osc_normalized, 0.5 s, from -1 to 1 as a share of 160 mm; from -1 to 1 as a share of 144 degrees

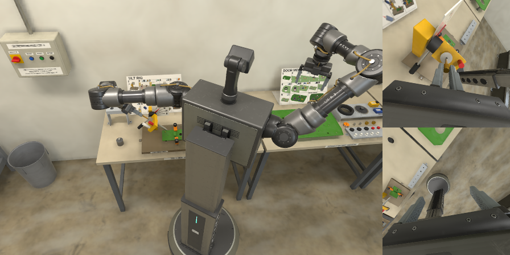R 409 -285 652, 0 0 -100, 0 -100 0, 110. L 148 596 258, 41 -58 -70, -51 -78 35, 15. Base. Camera -748 -230 1341, 63 32 -71, 47 -88 3

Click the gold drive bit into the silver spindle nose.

[0.000, 0.000, 0.000, 0.000, 0.000, 0.000, -1.00, 0.022, -0.028, -0.026, 0.000, 0.000, 0.000, 0.85, 0.000, 0.000, 0.000]
